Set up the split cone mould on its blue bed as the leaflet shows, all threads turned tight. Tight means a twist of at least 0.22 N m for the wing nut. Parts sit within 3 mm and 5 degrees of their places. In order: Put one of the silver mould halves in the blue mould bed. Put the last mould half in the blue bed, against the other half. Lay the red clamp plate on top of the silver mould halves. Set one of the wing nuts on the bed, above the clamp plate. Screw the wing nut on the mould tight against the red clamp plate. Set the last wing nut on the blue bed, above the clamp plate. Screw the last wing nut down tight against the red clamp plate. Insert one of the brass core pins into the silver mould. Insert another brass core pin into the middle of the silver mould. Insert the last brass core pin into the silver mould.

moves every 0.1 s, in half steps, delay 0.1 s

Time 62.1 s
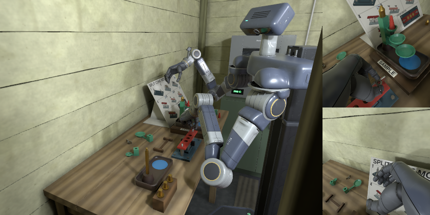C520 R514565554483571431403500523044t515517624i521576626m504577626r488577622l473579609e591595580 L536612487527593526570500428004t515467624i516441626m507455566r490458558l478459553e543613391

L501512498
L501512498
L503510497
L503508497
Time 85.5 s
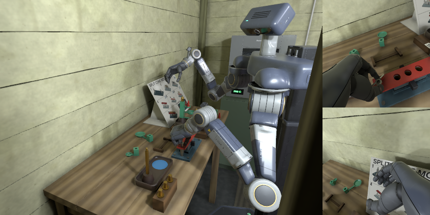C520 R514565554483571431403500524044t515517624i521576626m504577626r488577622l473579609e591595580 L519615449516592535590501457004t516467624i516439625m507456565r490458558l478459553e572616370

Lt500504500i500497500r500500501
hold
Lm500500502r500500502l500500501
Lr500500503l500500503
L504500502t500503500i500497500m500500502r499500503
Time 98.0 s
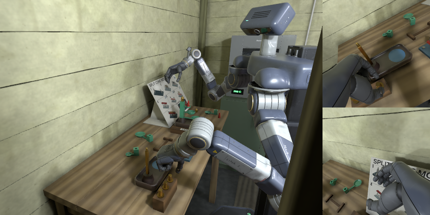C520 R513565554483571431403500524044t515517624i521576626m504577626r488577622l473579609e591595580 L504611396512596523589500454012t515472624i515434625m506456575r490460566l479461560e584603355

hold
L502502501
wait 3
L502502501
L503502503
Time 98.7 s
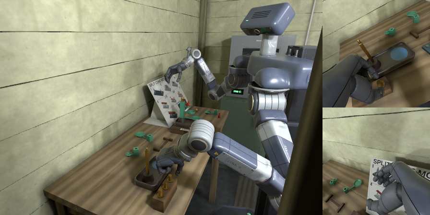C520 R513565554483571431403500524044t515517624i521576626m504577626r488577622l473579609e591595580 L504612396512597523590500455012t515472624i515434625m506456575r490460566l479461560e584604355

hold
L501500503
hold
hold
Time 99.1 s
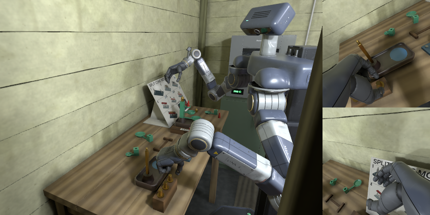C520 R513565554483571431403500524044t515517624i521576626m504577626r488577622l473579609e591595580 L504612396512597523589500455012t515472624i515434625m506456575r490460566l478461560e584604355

L497508497
L493514495
L493522497
L494526498t500497500i500503500
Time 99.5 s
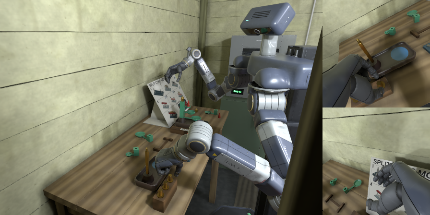C520 R513565554483571431403500524044t515517624i521576626m504577626r488577622l473579609e591595580 L503614396512597523590500455012t515472624i515434625m506456575r490460566l478461560e584604356

L498524499t501496499i501504499m500500499r500500499l500500499e505506504
L500516500t500497500i500502500l501500500e504502502
L503508499t500497499i500503499e502502501
Lt500494499i500507499m500500498r500500498l500500498
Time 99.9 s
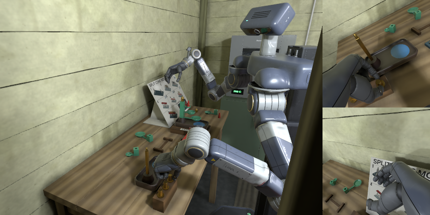C520 R513565554483571431403500524044t515517624i521576626m504577626r488577622l473579609e591595580 L502618396512597523590500455007t515469624i516437625m506456574r490460566l479461559e585606357

Lt500501500i500501500m500500501r500500501l499500500
Lt500497499i500503499m500500499r500500499l500500499
Lt501493498i501507498m500500497r500500497l501499498
Lt501491498i501509497r500500497
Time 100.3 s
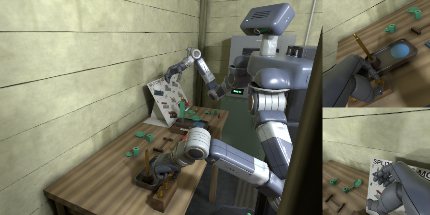C520 R513565554483571431403500524044t515517624i521576626m504577626r488577622l473579609e591595580 L502618396512597523590500455004t515467623i516440624m506456573r490460565l478461558e585606357

Lm500500497r500500497l501499497
Lm500500497r500500497
Lt500491498m500500497l500500498
Lm500500497r500500497l500500498
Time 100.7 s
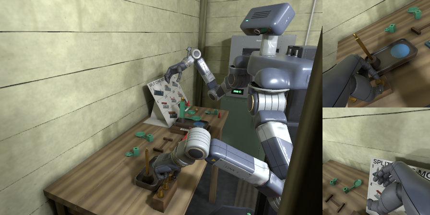C520 R513565554483571431403500524044t515517624i521576626m504577626r488577622l473579609e591595580 L502618396512597523590500455002t515466623i516441624m507456569r490460561l479460555e585606357

L500498500m500500497l500500498
L500488500t501491497i501509497m500500497r500499497l500499498
L502474501502500501500
L504452506502502501500m500499498l500499498
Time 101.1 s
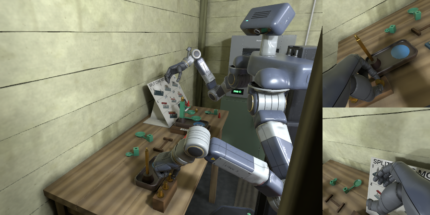C520 R513565554483571431403500524044t515517624i521576626m504577626r488577622l473579609e591595580 L502616396512597523589500455002t515465624i516441624m507456565r490459558l478459552e584605356

L508436518500504500500m500499498r500499499
L514436540500508500500e465462475
L520446562500510500500e463466480
L526460580500512500500r499498499e461476490
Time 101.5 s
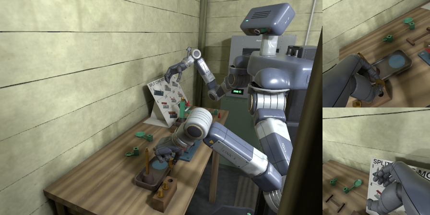C520 R513565554483571432403500524044t515517624i521576626m504577626r488577622l473579609e591595580 L504603402513597523588500452002t515465623i516441624m507455563r490458556l478458551e579599352

L533470589500514500500e455484499
L538478593500514500500e454488501
L540482594502514501500e448484505
L540484594502512501500e442482509
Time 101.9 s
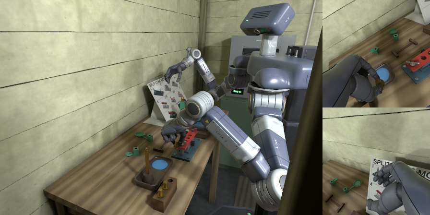C520 R513565554483571431403500524044t515517624i521576626m504577626r488577622l473579609e591595580 L511597422514597521582500443002t515465623i516441624m507455563r490457556l478458551e570595351

L539488596503512499500e433480516
L536494597501512498500e424480523
L535500594500514500500e423480531
L528508589502514501500e429486536
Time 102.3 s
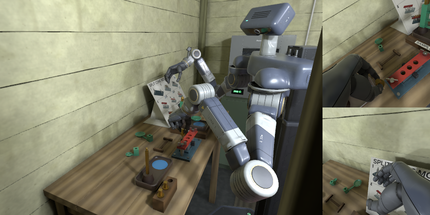C520 R513565554483571432403500524044t515517624i521576626m504577626r488577622l473579609e591595580 L519595443517597519576500436002t515465623i516441624m507455563r490457556l478458551e555591354

L525518581502512501500
L518526561500510500500
L513530542500508500500
L507526525502504501500
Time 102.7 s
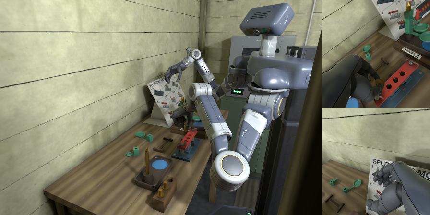C520 R513565554483571431403500524044t515517624i521576626m504577626r488577622l473579609e591595580 L523599459519597518570499429002t515465623i516441624m507455563r490457556l478458551e542589362

L504518510
hold
hold
hold
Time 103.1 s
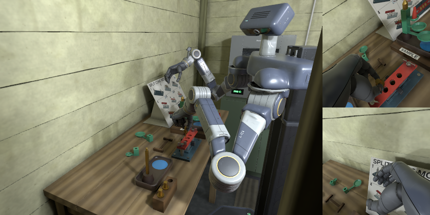C520 R513565554483571431403500524044t515517624i521576626m504577626r488577622l473579609e591595580 L524602461519597518570500428002t515465623i516441624m507455563r490457556l478458551e541591365

hold
hold
L500502496
hold
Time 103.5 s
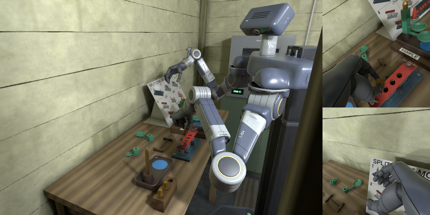C520 R513565554483571431403500524044t515517624i521576626m504577626r488577622l473579609e591595580 L524602461519597518570500428002t515465623i516441624m507455563r490457556l478458551e541591365

hold
hold
L503506497500502500500
L503514497
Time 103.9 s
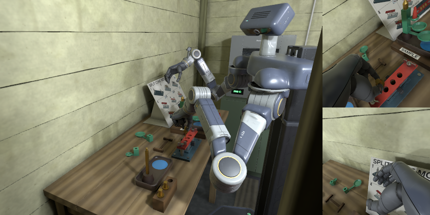C520 R513565554483571431403500524044t515517624i521576626m504577626r488577622l473579609e591595580 L524602461519597518570500428002t515465623i516441624m507455563r490457556l478458551e542591364

L503526499
L503534499
L503536497
L503536497e524516495
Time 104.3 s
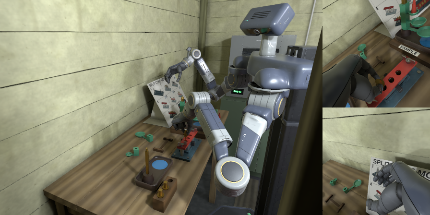C520 R513565554483571431403500524044t515517624i521576626m504577626r488577622l473579609e591595580 L524607461519597518569500428002t515465623i516441624m507455563r490457556l478458551e545595364

L503532499
L501524498
L501518498
L501514498t501493498i501507498
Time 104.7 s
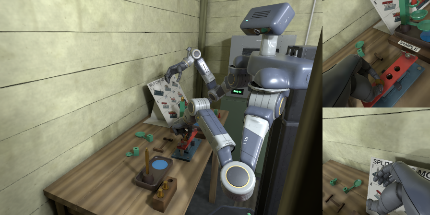C520 R514565554483571431403500524044t515517624i521576626m504577626r488577622l473579609e591595580 L524614461519597518569500428002t515465623i516441624m507455563r490457556l478458551e549598364

L503508499t500498499i500502499
Lt500501500i500499500
Lt500502500i500498500
Lt500502500i500498500
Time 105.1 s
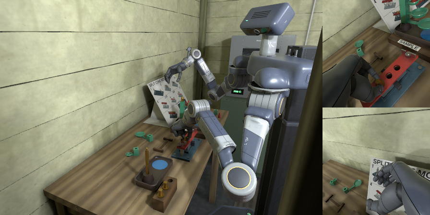C520 R513565554483571431403500524044t515517624i521576626m504577626r488577622l473579609e591595580 L524615461519597518569500428004t515467624i516440625m507455563r490457556l478458551e551599364

hold
Lt500502500m500500502r500501501l500501501
Li500498500r500501502
Lt500502501i499498501m500501507r500502506l500501504
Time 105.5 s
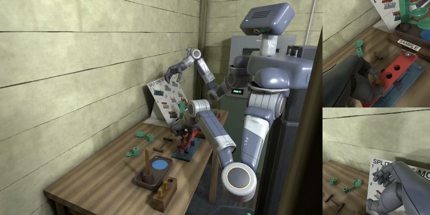C520 R513565554483571431403500524044t515517624i521576626m504577626r488577622l473579609e591595580 L524615461519597518569500428007t515469624i516438625m507455564r490458556l478459551e551599364

Lm500501504r500501504l501502505
Li500499500m500501506r500501507l501501506
L501500498t500502500i500498500m499500505
L501492498t500502500m499500505r500501503
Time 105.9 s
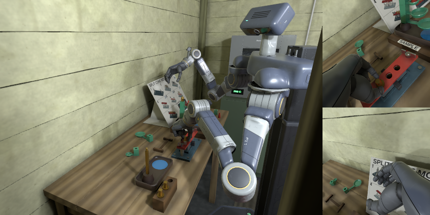C520 R513565554483571431403500524044t515517624i521576626m504577626r488577622l473579609e591595580 L524615461519597518569500428010t515471624i515435625m507457570r490459563l478461557e551599364

L503482499r500500502l501500502
L502462496
L499444491502498501500
L495428481503494499500
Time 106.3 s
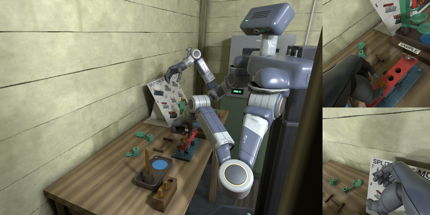C520 R513565554483571431403500524044t515517624i521576626m504577626r488577622l473579609e591595580 L524608461519597518569500428012t515472624i515433626m506457574r490460566l479461560e548597364

L492420467503488497500e476450484
L486422449504486495500e496454472
L481432434504484495500e516468466
L477448419507480494500e541486463
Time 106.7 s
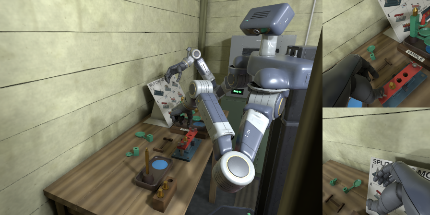C520 R513565554483571431403500524044t515517624i521576626m504577626r488577622l473579609e591595580 L521591452519596522575500434012t515472624i515433626m506457574r490460566l479461560e544588360

L472466409507480494500
L468484403506480496500
L468500403506480496500
L468512403506482496500
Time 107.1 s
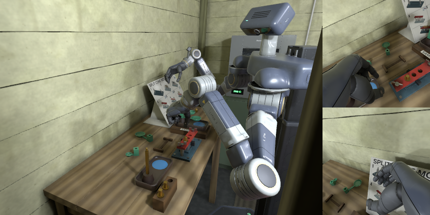C520 R514565554483571431403499523044t515517624i521576626m504577626r488577622l473579609e591595580 L514585433518594530585501447012t515472624i515433626m506457574r490460566l479461560e555588353

L468520403504482495500e560526490
L468528403504482495500e559524494
L469536405505482498500e553528502
L471540406505482498500e547530506
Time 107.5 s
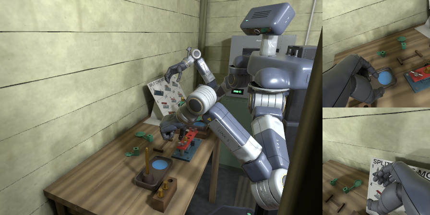C520 R513565554483571431403500524044t515517624i521576626m504577626r488577622l473579609e591595580 L507589412517591537591500459012t515472624i515433626m506457574r490460566l479461560e569594351

L472544409505482498500e539526510
L473548411505482498500e532522511
L473550413505480498500e528520511
L474550420507480499500e521520511
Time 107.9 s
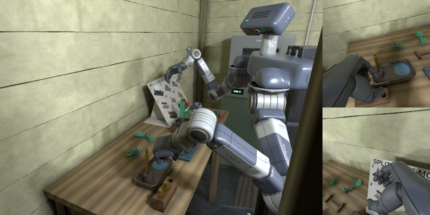C520 R513565554483571431403500524044t515517624i521576626m504577626r488577622l473579609e591595580 L501599393513589543596500472012t515472624i515433626m506457574r490460566l479461560e579601353

L479550429506480500500e519518512
L486548445504482500500
L491542459503486499500
L494532478502492501500
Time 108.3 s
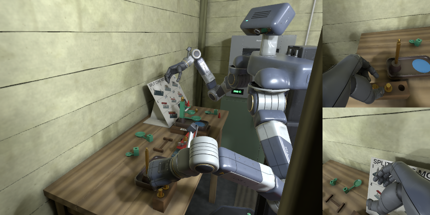C520 R513565554483571432403500524044t515517624i521576626m504577626r488577622l473579609e591595580 L496609379507587549599500485012t515472624i515433626m506457574r490460566l479461560e583605356

L497520490502496501500
L502510496500498500500
hold
hold
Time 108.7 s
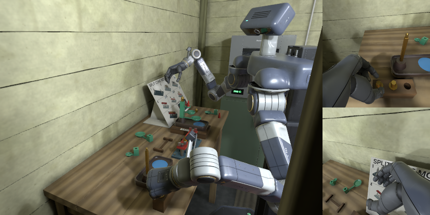C520 R513565554483571431403500524044t515517624i521576626m504577626r488577622l473579609e591595580 L495613377506586550599500488012t515472624i515433626m506457574r490460566l479461560e584607358

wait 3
L502500501
hold
L502500501
hold
hold
L497506501
L495514502500498500500
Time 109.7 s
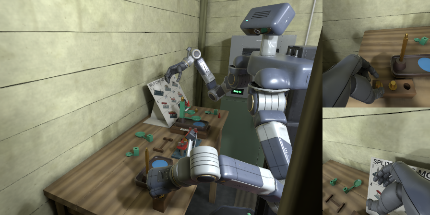C520 R513565554483571431403500524044t515517624i521576626m504577626r488577622l473579609e591595580 L495612377506587550599500488012t515472624i515433626m506457574r490460566l479461560e584607358

L495522502
L496526500t500497500i500504500
L498524499t500495499i500505499r500500499l500500499
L501516498t500497500i500503500l500501500
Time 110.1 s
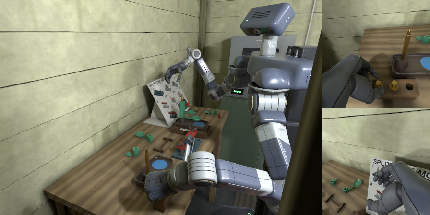C520 R513565554483571431403500524044t515517624i521576626m504577626r488577622l473579609e591595580 L493617378506587550599500489010t515471624i515435626m506457574r490460566l479461560e584609359

L503508499t500497499i500503499l500500499
Lt500502500i500499500l500500501
Lt500501500i500499500
Lt500498501i500502501r500500501
hold
